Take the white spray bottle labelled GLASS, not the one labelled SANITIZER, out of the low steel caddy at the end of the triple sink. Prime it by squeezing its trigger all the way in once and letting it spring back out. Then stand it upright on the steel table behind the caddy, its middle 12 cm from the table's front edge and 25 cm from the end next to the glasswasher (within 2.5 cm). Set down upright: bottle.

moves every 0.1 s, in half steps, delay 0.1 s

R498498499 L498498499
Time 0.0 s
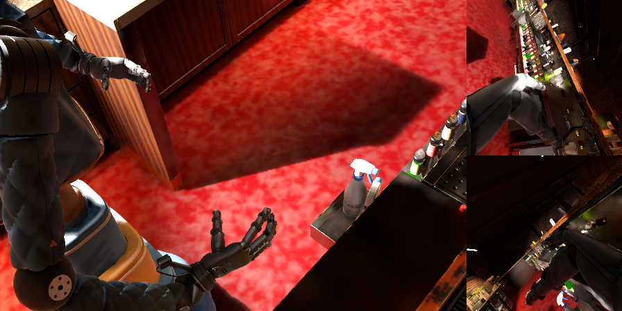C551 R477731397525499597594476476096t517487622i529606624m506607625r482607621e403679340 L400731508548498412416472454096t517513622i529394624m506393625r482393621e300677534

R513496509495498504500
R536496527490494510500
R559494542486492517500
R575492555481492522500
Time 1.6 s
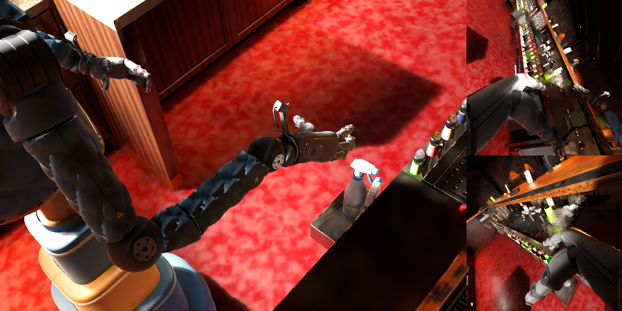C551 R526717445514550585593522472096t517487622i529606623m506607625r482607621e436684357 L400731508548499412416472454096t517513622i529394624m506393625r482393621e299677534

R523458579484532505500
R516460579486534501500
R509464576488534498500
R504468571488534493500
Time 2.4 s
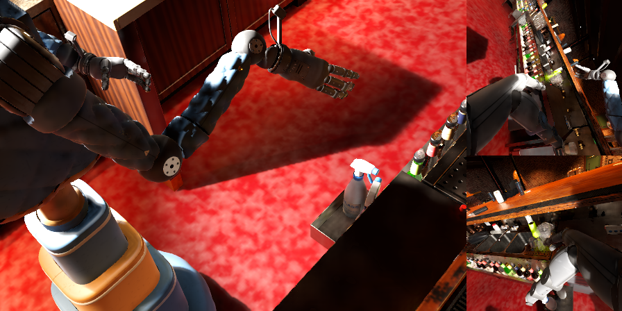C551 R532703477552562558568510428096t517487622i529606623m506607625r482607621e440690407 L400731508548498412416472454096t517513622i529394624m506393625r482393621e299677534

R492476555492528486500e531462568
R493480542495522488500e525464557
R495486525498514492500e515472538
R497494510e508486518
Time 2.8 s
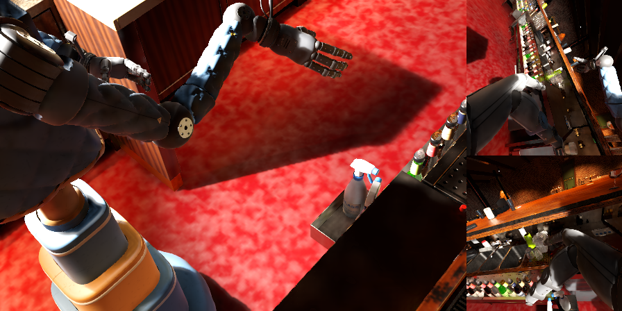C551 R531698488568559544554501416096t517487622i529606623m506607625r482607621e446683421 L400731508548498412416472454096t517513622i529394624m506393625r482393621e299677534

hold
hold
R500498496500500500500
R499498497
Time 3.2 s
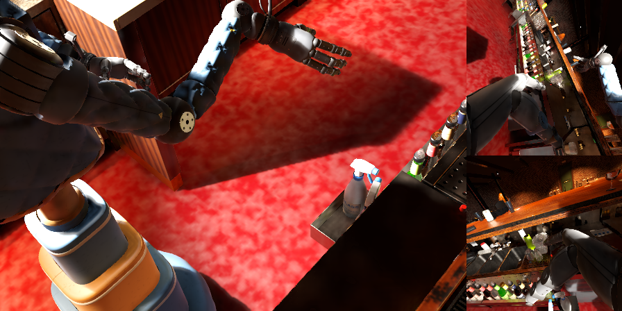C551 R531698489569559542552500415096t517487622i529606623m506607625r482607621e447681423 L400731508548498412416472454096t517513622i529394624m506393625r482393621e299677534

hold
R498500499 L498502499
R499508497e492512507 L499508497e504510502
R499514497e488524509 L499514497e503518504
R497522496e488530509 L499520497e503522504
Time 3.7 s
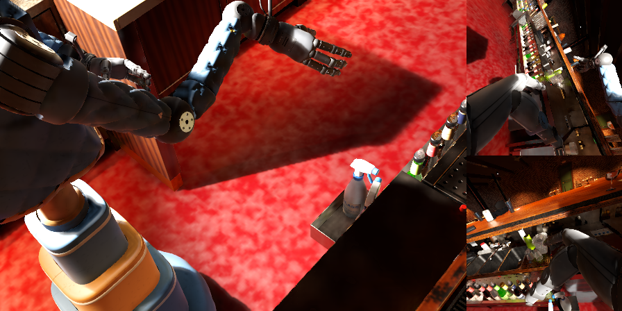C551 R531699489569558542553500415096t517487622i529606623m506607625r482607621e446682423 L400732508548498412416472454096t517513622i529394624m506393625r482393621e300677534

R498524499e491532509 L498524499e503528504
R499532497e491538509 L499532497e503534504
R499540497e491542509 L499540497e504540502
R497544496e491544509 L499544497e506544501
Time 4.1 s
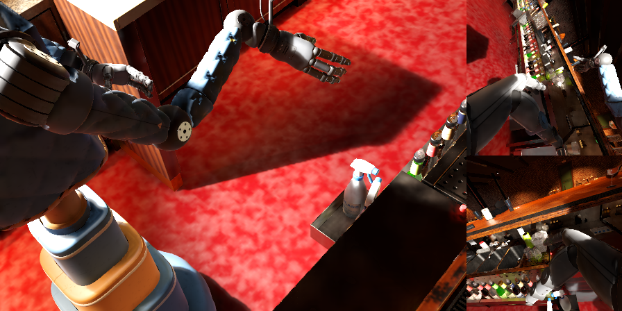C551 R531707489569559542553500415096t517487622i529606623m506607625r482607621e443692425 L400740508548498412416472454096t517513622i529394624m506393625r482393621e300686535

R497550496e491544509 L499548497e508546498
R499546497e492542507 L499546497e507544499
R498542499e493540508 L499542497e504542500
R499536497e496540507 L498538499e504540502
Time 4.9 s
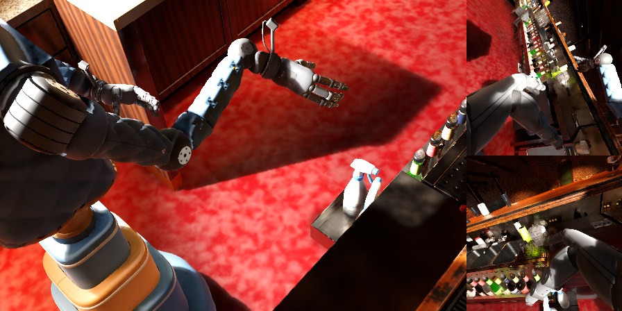C551 R531727489569559542553500415096t517487622i529606623m506607625r482607621e440712427 L400760508548498412416472455096t517513622i529394624m506393625r482393621e301704535

R498536499e499540506 L500536500e503540504
R498540499e499542506 L499538497e503540504
R499538497e497542505 L499538497e503540504
R499538497e497542505 L499536497e503540504
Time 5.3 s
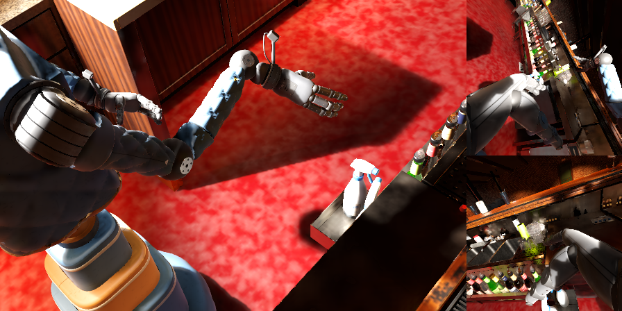C551 R531736489569559542553500415096t517487622i529606623m506607625r482607621e439721428 L400768508548498412416472454096t517513622i529394624m506393625r482393621e301713536

R499538497e497542505 L499538497e504540502
R499540497e497542505 L498540499e504542502
R499538497e499542506 L498538499e503540504
R498538499e499542506 L499538497e502540505
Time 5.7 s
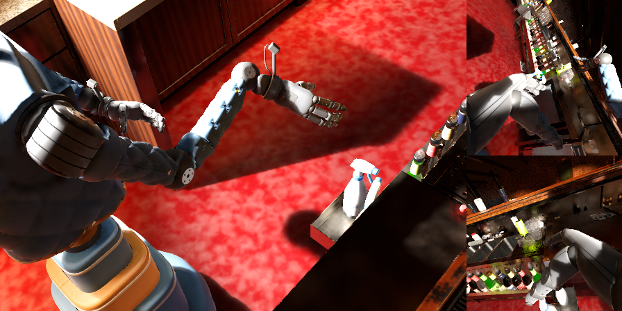C551 R531744489569559542553500415096t517487622i529606623m506607625r482607621e438731428 L400777508548498412416472454096t517513622i529394624m506393625r482393621e301722536

R498538499e499544506 L499538497e502540505
R499540497e496544507 L499540497e503542504
R499540497e496544507 L499540497e503542504
R499538497e499544506 L499538497e503542504
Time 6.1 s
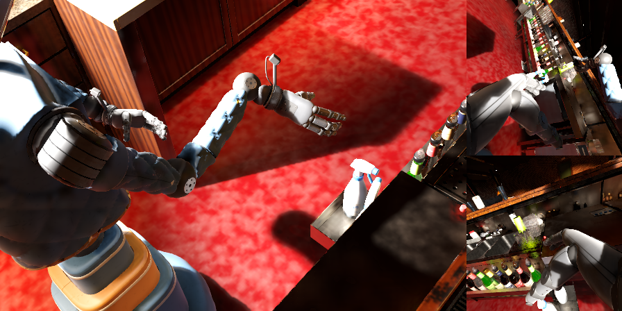C551 R531753489569559542553500415096t517487622i529606623m506607625r482607621e438738429 L400785508548498412416472454096t517513622i529394624m506393625r482393621e301729537

R499536497e499544506 L500536500e502540505
R499538497e499544506 L500538500e503542504
R499538497e499544506 L499538497e502540505
R499540497499500502500e498544508 L499540497e502542505
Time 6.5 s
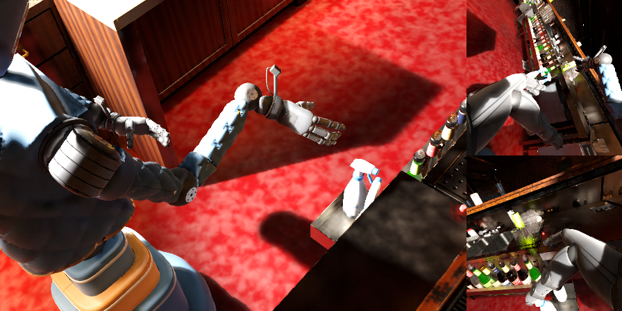C551 R531762489569559542553500415096t517487622i529606623m506607625r482607621e437748430 L400794508548498412416472454096t517513622i529394624m506393625r482393621e301738538

R498538499e498544508 L498538499e502540505
R498536499e498544508 L498538499e502540505
R499538497e497544505 L499538497e503540506
R499540497e497544505 L499538497e504542505
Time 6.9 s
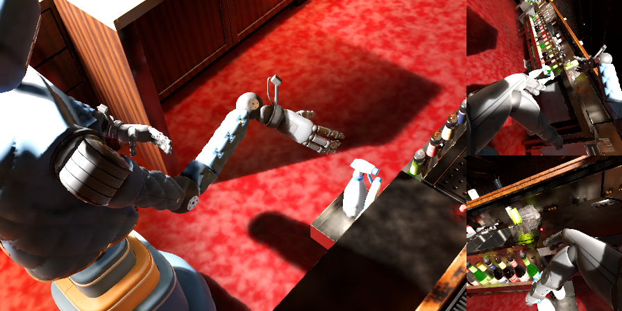C551 R531770489568559542553500415096t517487622i529606623m506607625r482607621e436758431 L400803508548498412416472454096t517513622i529394624m506393625r482393621e301747539

R501538498e496544507 L499538497e502540505
R499536497e498544508 L498538499e502540505
R498536499e496544507 L500538500e503540506
R498536499e496544507 L501536498e503540506
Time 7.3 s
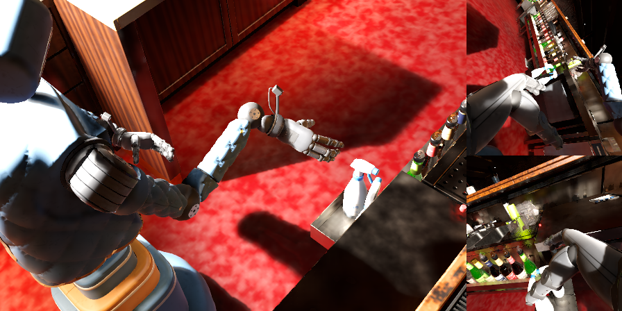C551 R531780489568560542553500415096t517487622i529606623m506607625r482607621e435768432 L400812508548498412416472454096t517513622i529394623m506393625r482393621e301755540

R499538497e495544509 L501536498e502540508
R499536497e495546509 L501536498e502540508
R499538497e494546511 L498538499e502542508
R501538498e494546511 L498538499e501540507
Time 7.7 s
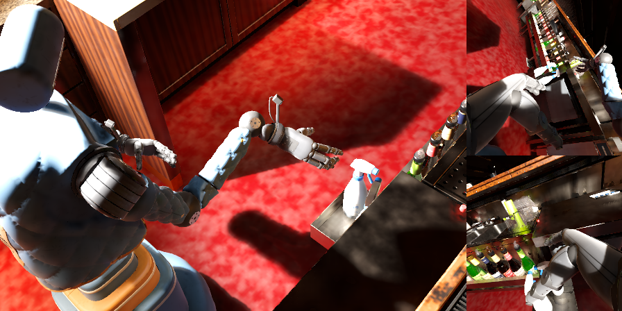C551 R531788489568560542553500415096t517487622i529606623m506607625r482607621e434778434 L400821508548498412416472454096t517513622i529394623m506393625r482393621e301764542

R501534498e493544512 L500534500e500538509
R499526497501500498500e493544512 L501528498e499536511
R498520499e493536512 L499520497e499528511
R499514497e493522512 L499514497e501518507
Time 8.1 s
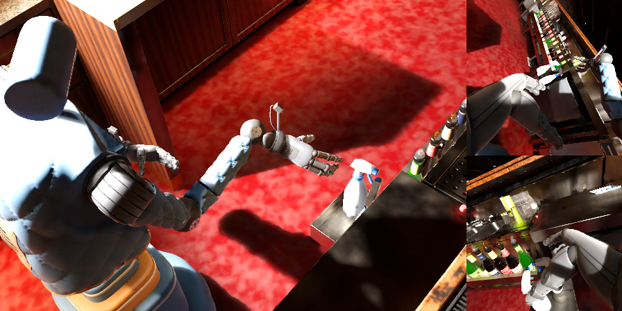C551 R531797489569559542553500415096t517487622i529606623m506607625r482607621e431791436 L400829508548498412416472454096t517513622i529394623m506393625r482393621e301774544

R499506497e494508511 L498508499e503510504
Re495502509
hold
R499498497
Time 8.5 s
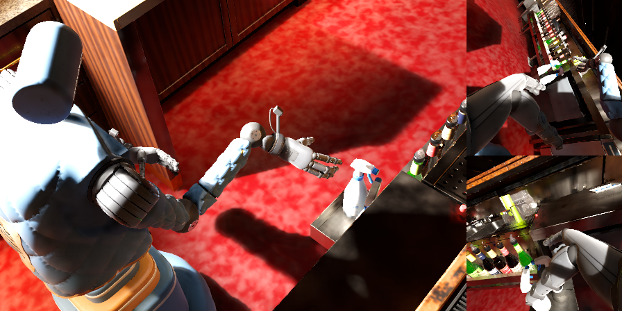C551 R531798489569559542553500415096t517487622i529606623m506607625r482607621e430792438 L400831508548498412416472454096t517513622i529394623m506393625r482393621e301775544

hold
hold
hold
R500506500e512506495 L501504498
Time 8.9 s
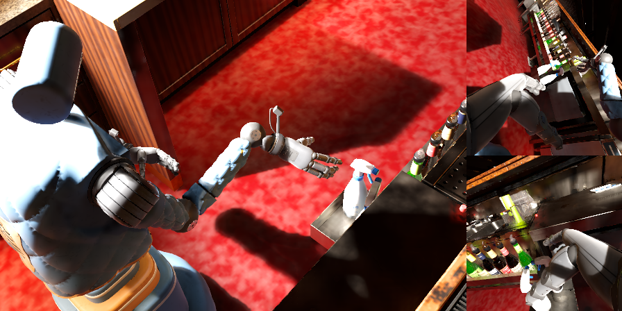C551 R531798489569559542553500415096t517487622i529606623m506607625r482607621e430792438 L400831508548498412416472454096t517513622i529394623m506393625r482393621e301775544

R501518498e522520485 L501514498e505516503
R501528498e527532481 L499526497e505526507
R499536497e529544481 L499534497e504534509
R498542499e528550483 L499542497e505542507
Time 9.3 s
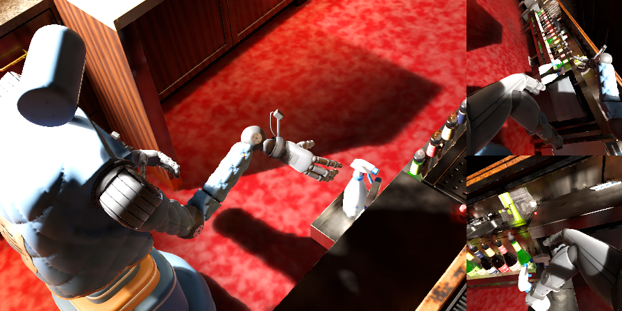C551 R531803489569559542553499415096t517487622i529606623m506607625r482607621e433796435 L400836508548498412416472454096t517513622i529394623m506393625r482393621e301778545

R499552497e528550483 L498550499499500502500e508548507
R501552498e525548484 L498550499e509546505
R501544498499500502500e522546489 L499544497e508544507
R498538499e520544493 L501538498e505542507
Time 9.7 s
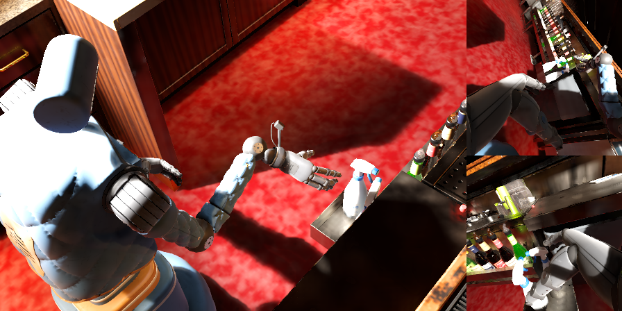C551 R531815488569559542552499415096t517487622i529606623m506607625r482607621e438807431 L400847508548498412416471455096t517513622i529394623m506393625r482393621e302788546

R498536499e520544493 L500536500e502540508
R499538497e518544492 L498536499e502540508
R501540498e518544492 L499540497e505542507
R500538500e520544493 L499538497e505542507
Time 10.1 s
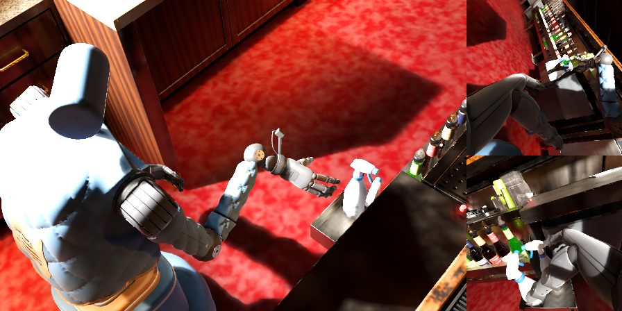C551 R531823488568560542552500415096t517487622i529606623m506607625r482607621e442817429 L400856508548498412416471455096t517513622i529394623m506393625r482393621e303797548

R498538499e520544493 L500538500e505542507
R499536497e520544493 L498538499e504540509
R501536498e520544493 L499538497e504542509
R500538500e520544493 L501538498e504542509
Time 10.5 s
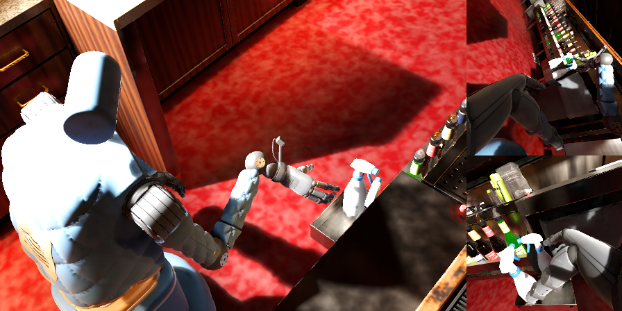C551 R531832488569560542552499415096t517487622i529606623m506607625r482607621e446827426 L400865508548498412416471455096t517513622i529394623m506393625r482393621e303806549

R498540499e520544493 L500538500e504542509
R499538497e523542492 L500536500e504540509
R501536498e523540492 L498538499e507542508
R501534498e524540493 L498536499e504540509
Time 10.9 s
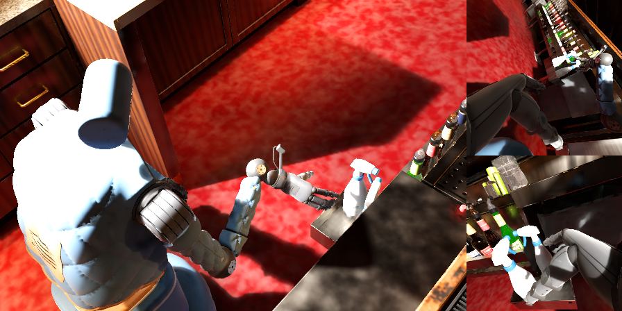C551 R531841488569560542552499415096t517487622i529606623m506607625r482607621e450837424 L400873508548498412416471455096t517513622i529394623m506393625r482393621e304815551

R498536499e524540493 L499536497e504540509
R498536499e519542495 L501536498e507542508
R498532499e512542500 L500536500e506540510
R501526498501500498500e510542503 L500530500501500498500e503536511
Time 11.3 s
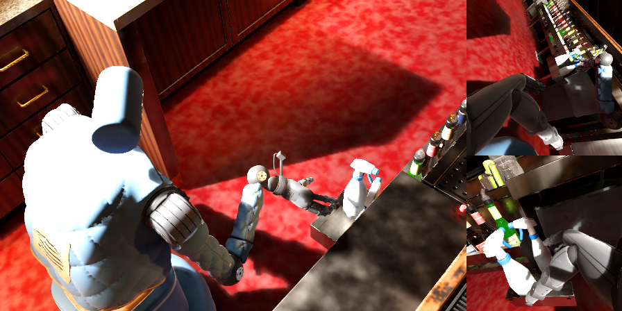C551 R531850488568560542552500415096t517487622i529606623m506607625r482607621e455846423 L400882508548498412416471455096t517513622i529394623m506393625r482393621e304823553

R501518498e510538503 L500520500e500530512
Re505522503 L500508500e501518507
R498498499
hold
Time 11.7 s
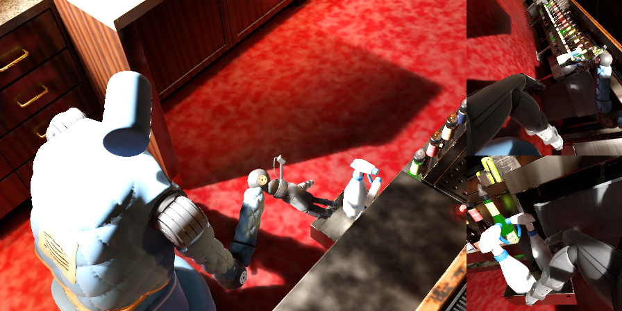C551 R531853489569559542552500415096t517487622i529606623m506607625r482607621e457853423 L400886508548498412416472454096t517513622i529394623m506393625r482393621e304829555

R498502499502500501500
hold
R501500498500500500500
R509506505500504500500
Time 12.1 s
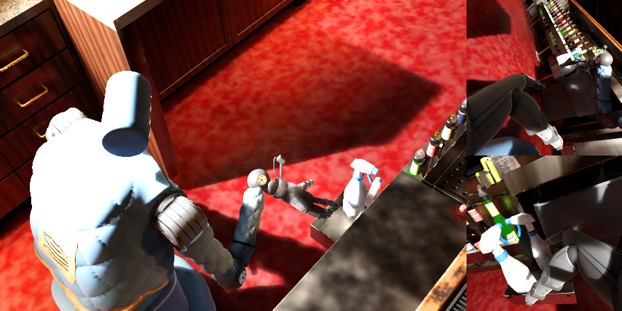C551 R531853489569559543552500415096t517487622i529606623m506607625r482607621e456853423 L400886508548498412416471454096t517513622i529394623m506393625r482393621e304829555

R525522521500512500500
R542536532500518500500
R553544536500522500500
R559546535500520500500e531478572
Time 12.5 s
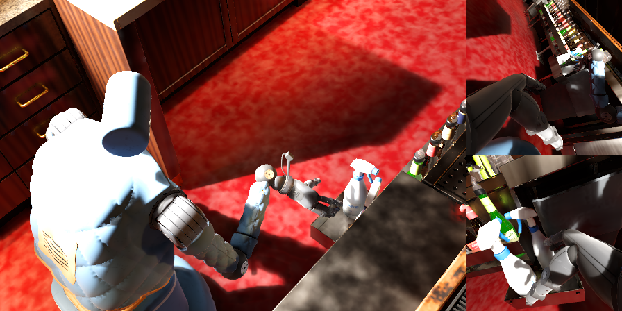C551 R538859493573559535544500410096t517487622i529606623m506607625r482607621e458852430 L400886508548498412416471454096t517513622i529394623m506393625r482393621e304829555

R560548531500516500500e536474563
R563548526500510500500e537470557
R564548524500504500500e536468550
R557544520
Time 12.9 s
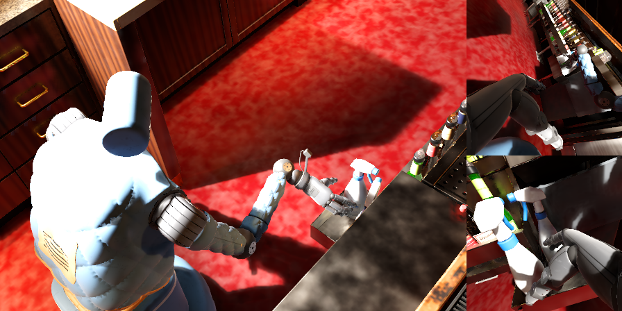C551 R554871501576559527534500406096t517487622i529606623m506607625r482607621e467845447 L400886508548498412416471454096t517513622i529394623m506393625r482393621e304829555

R546536516
R534524509
R524516506
R514510503
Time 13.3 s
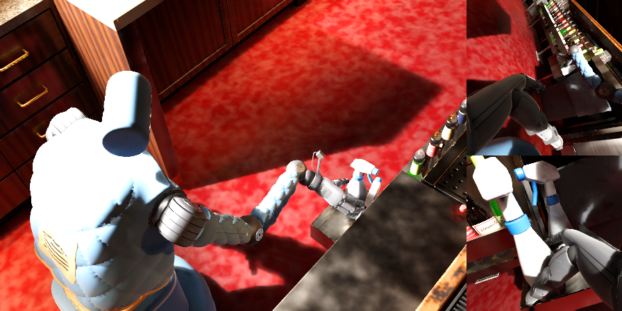C551 R562878503576559527534500406096t517487622i529606623m506607625r482607621e471841452 L400886508548498412416471454096t517513622i529394623m506393625r482393621e304829555

hold
hold
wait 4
R499494497
hold
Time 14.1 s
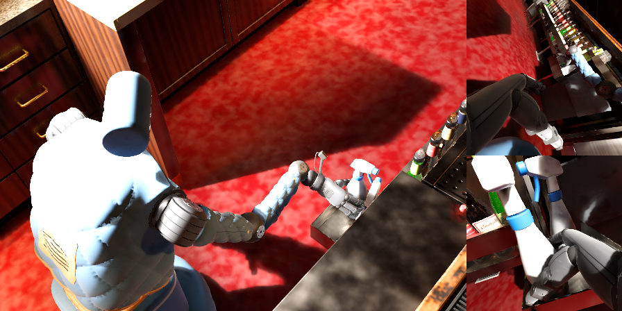C551 R563879504576559527534500406096t517487622i529606623m506607625r482607621e472840454 L400886508548498412416471455096t517513622i529394623m506393625r482393621e304829555

hold
hold
R500500500t500504501i500496501m500495500r500495500
R502500501
R502498501i500496501m500495500r500495500
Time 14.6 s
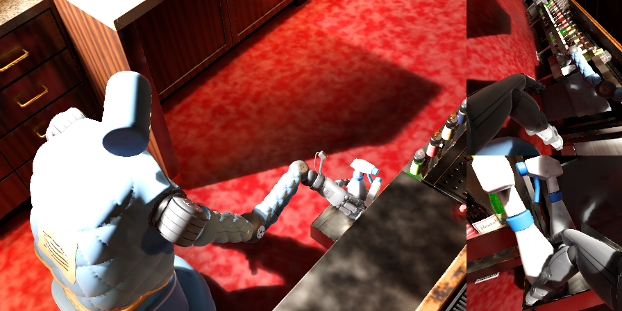C551 R563879504576559527534500406096t517489623i529603624m506604625r482604621e472839454 L400886508548498412416471455096t517513622i529394623m506393625r482393621e304829555

Rt500506501i499494500m500495500r500495500
Rt500508501m500495500r500495500
Ri500495500m500495500r500495500
Rt500504500i500495500m500495500r500495500
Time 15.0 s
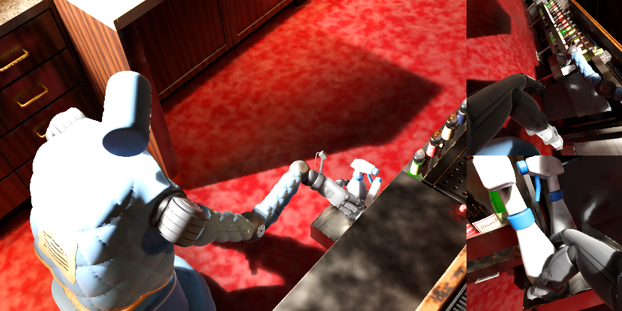C551 R563879504576559527534500406084t517497624i528596625m506598625r483598621e472839454 L400886508548498412416471455096t517513622i529394623m506393625r482393621e304829555

Rt500498500i499495500m500495500r500495500
Ri500495500m500495500r500495500 Lm500509501r500504501
Ri500495500m500495500r500495500 Lm500534493r502523500
Ri500495500m500495500r500495500 Lm500555472r505557482
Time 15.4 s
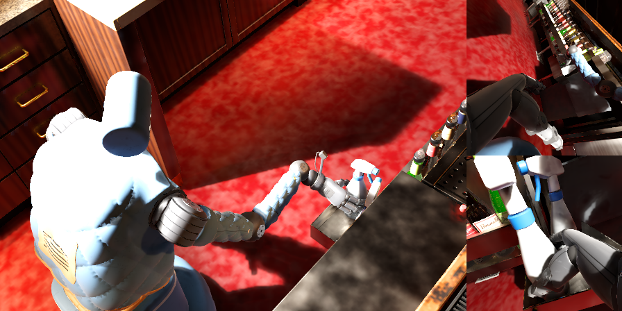C551 R563879504576559527534500406079t517496624i528591625m506592625r483591621e472839454 L400886508548498412416471455096t517513622i529394623m506399625r482396622e304829555

Ri500495500m500499500r500495500 Li500501500m500550457r504559456
Rt500503500i500499500r500496500 Lm500527462r502539451
Rt500504501i500499500
R498498499t500505501i500498500m500499500r500499500 Lm500502493
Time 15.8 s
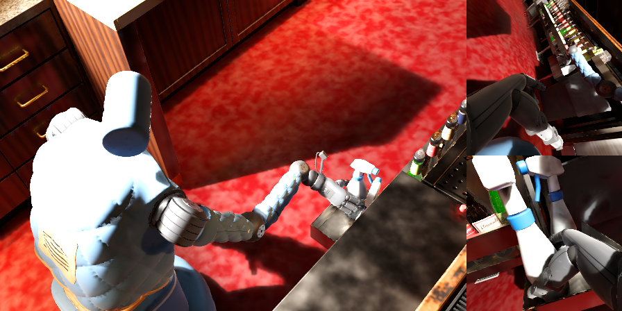C551 R563879504576559527534500406077t517496624i527588625m506591625r484587621e472839454 L400886508548498412416471455071t517513622i529395624m506455582r487460577e304829555

Rm500498500 Lm500500495r500500494
Rt500507501i500496500 Lr500499495
R499492497t500518501i499490500m500495499r500498500 L502492501503500499500
R499476497t501530500i499484499m500492499r500496500 L510478508504502500500
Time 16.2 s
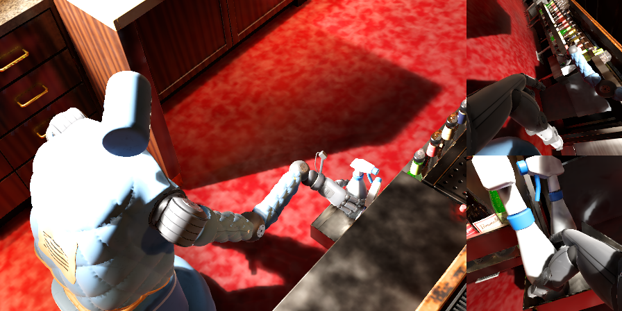C551 R563879504576559527534500406075t517497624i527588625m506590625r484587621e472839454 L400886508548498412416472454071t517513622i529395624m506456575r487460567e304829555

R501454498t501530500i499483499m500491499r500495500 L518462517507502499500
R501426498t503530499i499482499m500490499 L526448523510502499500
R498408499501498498500 L529442525512504500500
R497400496501490498500e512502479 L531440526511504501500
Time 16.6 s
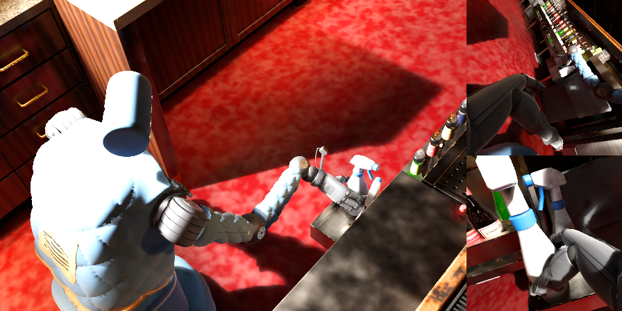C551 R563869504576559527534500406072t515500624i527587625m506590624r484588621e472840452 L404878512547504412415475454071t517513622i529395624m506456575r487460566e304824561

R490402492500480500500t504529500e519506458 L530440528511504501500
R470414484500472500500e510518437 L528440527512504500500
R449430476500468500500e493526425 L530440528512504500500
R428442469501466498500e480530420 L531440526512504500500
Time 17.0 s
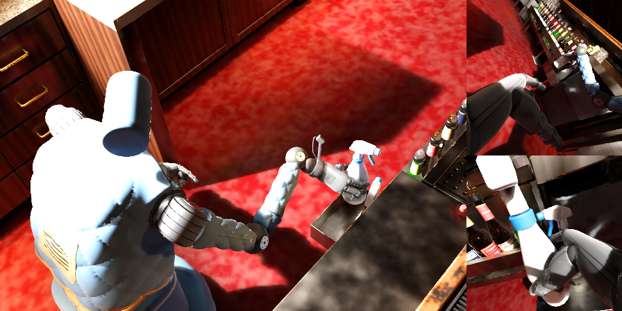C551 R560852503572559537546500411072t516499624i527587625m506590624r484587621e474842443 L410867518544511411414477455071t517513622i529395624m506456575r487460566e305818567

R415450467501468498500e476526420 L530438528512504500500
R410460464500472500500e471522424 L528438527512504500500
R412466465502476501500e471516432 L528442524510502499500
R422474468503480499500e474512440 L523452520507502499500
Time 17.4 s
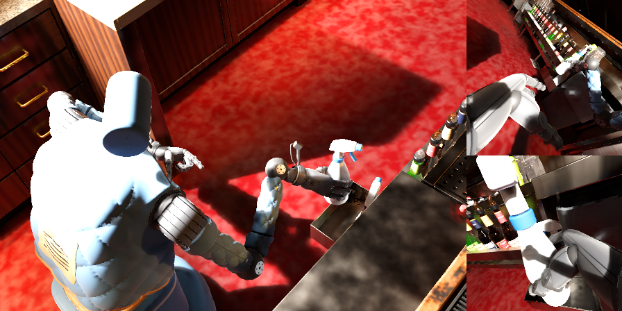C551 R543842496561559553566499425072t516499624i527587625m506589624r484587621e469848425 L417854524541519411412481456071t517513622i529395624m506456575r487460566e309809575

R437480477501484498500t505530500e479508456 L516464516507502499500
R467488489e488504480 L509480509
R491492495
hold
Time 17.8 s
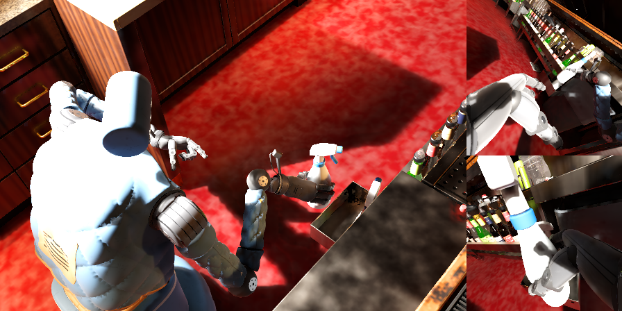C551 R530839492554559560574500433072t517499624i527587625m506589624r484587621e464850415 L421847528540523411412484456071t517513622i529395624m506456575r487460566e312803579

L499498497
hold
R498494499
L499496497
hold
L499496497
hold
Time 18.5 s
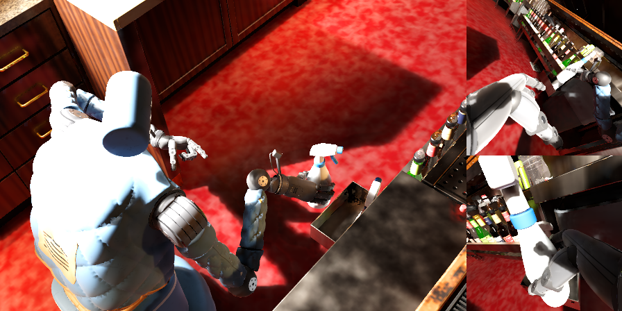C551 R530839492555559560574500433072t517499624i527587625m506589624r484587621e464850415 L421847527540523411412484456071t517513622i529395624m506456575r487460566e312803579

hold
Rt502529499
R499492497 L498494499
R499486497e485498510 L498488499e505490503
R499476497e471496519 L498482499e506482501
R496470498e468488521 L497474496e505476498
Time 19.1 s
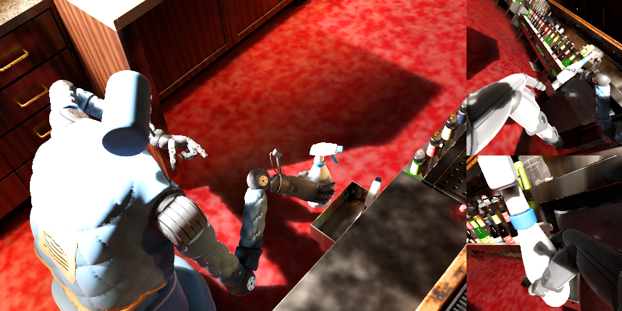C551 R530837492555559560574500433072t516499624i527587625m506589624r484587621e461850417 L421845528540523411412484456071t517513622i529395624m506456575r487460566e312801579

R496466498e470478518 L499470497e505470498
R496458498e470470518 L498462499e505462496
R499452497503500499500e471464519 L498456499503500499500e505456496
R498448499e473462519 L498452499e505452496
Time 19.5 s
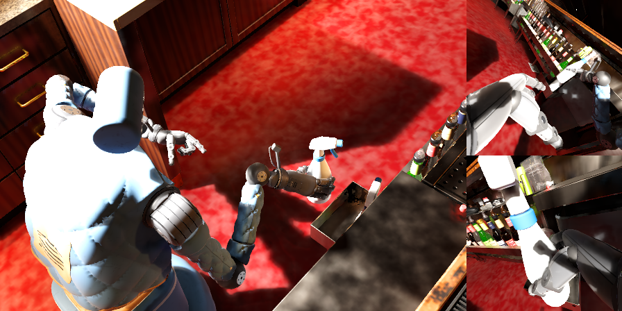C551 R530829492555558560574500433072t516499624i527587625m506589624r484587621e455844421 L421837527540523411412485456071t517513622i529395624m506456575r487460566e312792578

R496444498e478458524 L498446499e505448496
R496446498e480458519 L498450499e505450496
R499450497t504530500r500495500e482456515 L499454497e507454495
R499454497e484456512 L499456497e506456494
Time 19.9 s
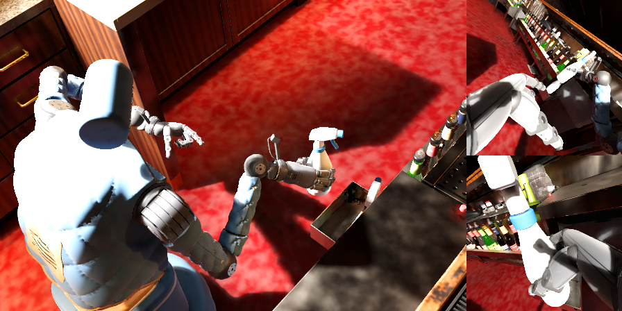C551 R530818492555558560574500433072t516499624i527587625m506589624r484587621e450835425 L421826527540523412412485456071t517513622i529395624m506456575r487460566e312781576

R499454497e485456510 L499456497e506456494
R496454498e485456510 L498458499e506456494
R498452499e487454511 L498456499e506454494
R498454499e488454509 L500458500e506456494
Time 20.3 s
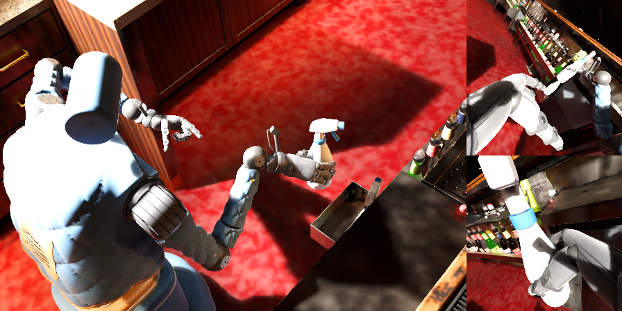C551 R530810492555558560574500433072t517499624i527587625m506589624r484587621e447827426 L421819527540523412412485456071t517513622i529395624m506456575r487460566e312774575

R499454497e488454509 L501456498e506456494
R499454497e488454509 L499458497e506456494
R497456496e489454508 L498458499e506456494
R496454498e488454509 L498456499e506456494
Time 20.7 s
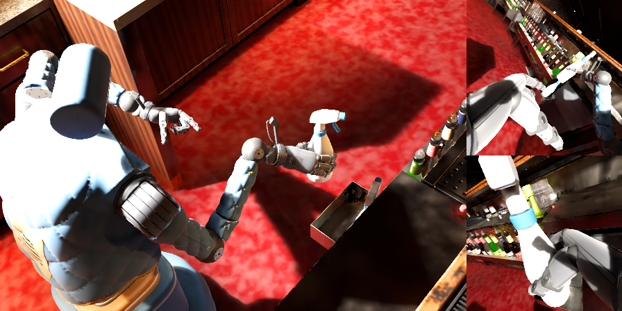C551 R530800492555558560574500433072t517499624i527587625m506589624r484587621e443815428 L421808527540523412412485456071t517513622i529395624m506456575r487460566e312761573

R499452497e490452510 L499456497e506456494
R498454499e491452509 L499458497e507456492
R496458498e490452506 L498460499e507458492
R499454497e491452509 L498456499e504456493
